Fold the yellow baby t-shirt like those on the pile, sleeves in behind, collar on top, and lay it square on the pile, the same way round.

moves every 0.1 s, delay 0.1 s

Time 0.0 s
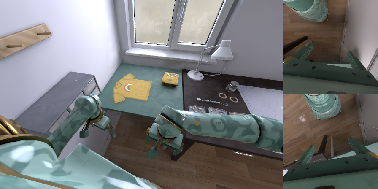C548 R519625290500600501409499542110e590563272 L448639314500600501410500543110e406607259

hold
R502500499500502500500
R506501499500504500495
R511502499500507500500
R515502499500510500496
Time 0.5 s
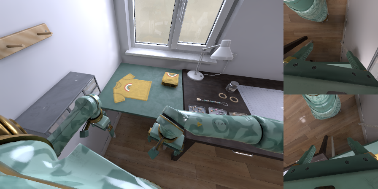C548 R522625290500600501412499547105e592563270 L448639314500600501410500543110e406607259

R518503498500513500500
R519504498500514500497
R520504498500514500500
R521503498500514500496
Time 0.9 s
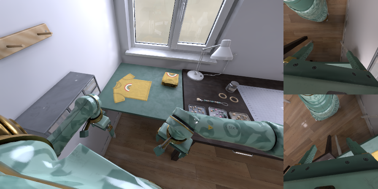C548 R530627289500600501423499564098e599565265 L448639314500600501410500543110e406607259

R521503498500514500500
R520504498500514499496
R520504499500515499500
R521503499500515500496e513506484
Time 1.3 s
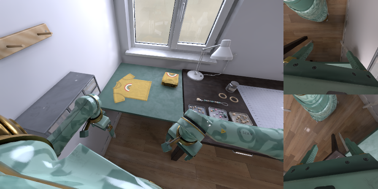C548 R539628289500600501439499579090e605566259 L448639314500600501410500543110e406607259

R521503498500514500500e513507483
R520504497500514500497
R520504498500514500500
R520504499499514500496
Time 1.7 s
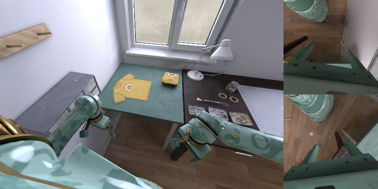C548 R548630288500600501457499590083e611568252 L448639314500600501410500543110e406607259

R520503499500514499500
R520503498500514499496
R520504498500514500500
R521504498500514500496
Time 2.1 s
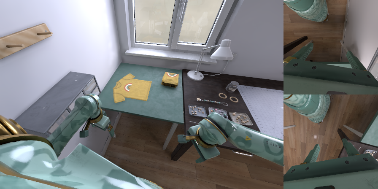C548 R556631288500600500477500597075e615569245 L448639314500600501410500543110e406607259

R521503498500515500500
R520503498500515500496
R520504498500514500500
R520504499500514499497
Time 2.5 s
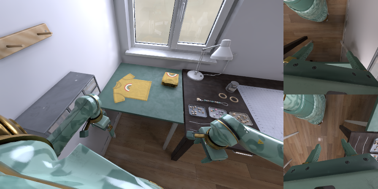C548 R565633287500600500499500600067e619569238 L448639314500600501410500543110e406607259

R520504498500514499500
R521503498500514500496
R521503499500514500500
R520504498500514500497
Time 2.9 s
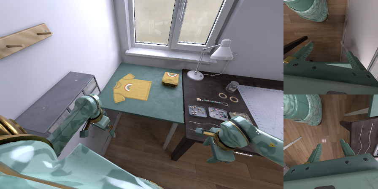C548 R574635287500600500520500598060e622570232 L448639314500600501410500543110e406607259

R519503498500514500500
R518503498500513500500
R515503499500511499500
R512502499500508499500
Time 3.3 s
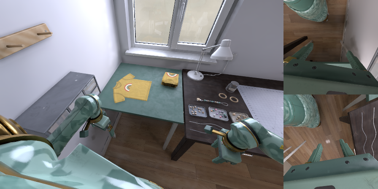C548 R582636286500600500538500592057e623570228 L448639314500600501410500543110e406607259

R508501499500505500500
R503500500500502500497
R500500500500500500497
R499499500500500500497
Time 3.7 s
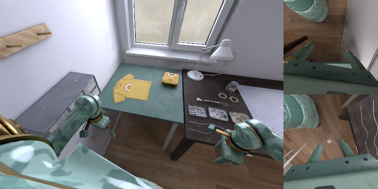C548 R584637286500600500542500591054e624570227 L448639314500600501410500543110e406607259

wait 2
R500500500
L501499500
L506499500500501499500
L514500500500504497500
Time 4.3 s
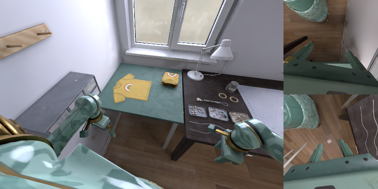C548 R584636286500600500543500590054e624570227 L449639314500600501410500543110e406607260

L523500500499506495500
L532499500498509493500
L541497499498511492500e511503519
Re499503498 L548496497499514490500e514503522
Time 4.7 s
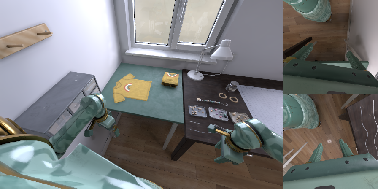C548 R584637286500600500543500590054e624570227 L460639314508600499415508552110e410609266

L553494495499516489500e517504524
L558491492498518489500e520503528
L561488488499521489500e523500532
L561487484499523489500e524498533
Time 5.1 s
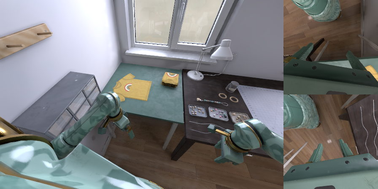C548 R584637286500600500543500590054e623570226 L484636312521597493433520571110e419610278

L559486479499525490500e526495536
L500501500499501500500
hold
L500500501500500499500
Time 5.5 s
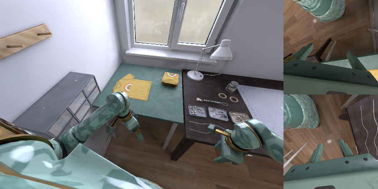C547 R584637287500600500543500590054e623571227 L491634310524597490441522578110e420610281

hold
hold
hold
Le504503496
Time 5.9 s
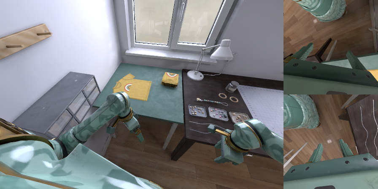C548 R584637286500600500543500590054e623571226 L491634310525596490441523577110e420610279

Le507505493
Le508504493
hold
hold
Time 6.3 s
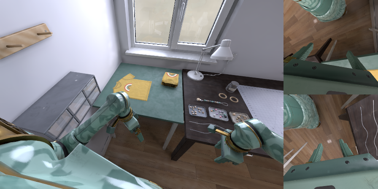C548 R584637286500600500543500590054e623570226 L491634310525596490441523577110e423612277

hold
hold
hold
L503501499500502500500
L511505496500505501500
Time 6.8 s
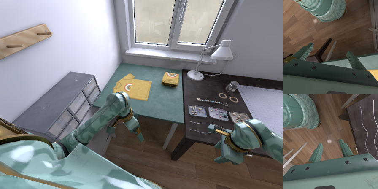C548 R584637286500600500543500590054e623571226 L491635310525596490442523578110e423612277

L522510493500510503500
L533515490500516505500
L541517486501522506500
L544517484504526508500e543499518
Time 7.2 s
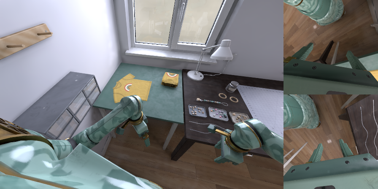C548 R584637286500600500543500590054e623571226 L505641305515598486459519589110e435613282

L543516484507529510500e545495520
L540514486510530511500e546491520
L534511491512529512500e544489517
L528508496513527512500e539487514
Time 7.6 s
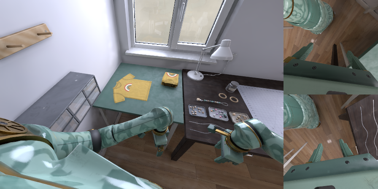C548 R584637286500600500543500590054e623570226 L522647300494600498499502600110e455610290

L521505500513522510500e532488511
L514502502511516507500e522490508
L507500502506509504500
L503499502503504502500
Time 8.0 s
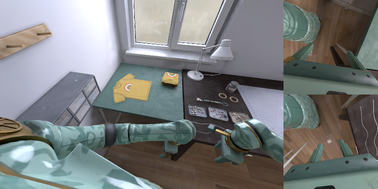C548 R584637286500600500543500590054e623570226 L528648301483597516524488596110e465605294

hold
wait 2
L500499499
L502498499500502499500e500496508
L504496500500506498500e500490517
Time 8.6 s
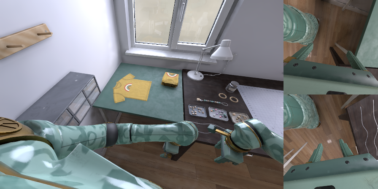C548 R584637286500600500543500590054e623571226 L529648301483597518526487596110e466605295

L504494501500508499500e501484524
L503494502500510499500e502477530
L498495503500511501500e501471535
L491497507500512502500e499465538
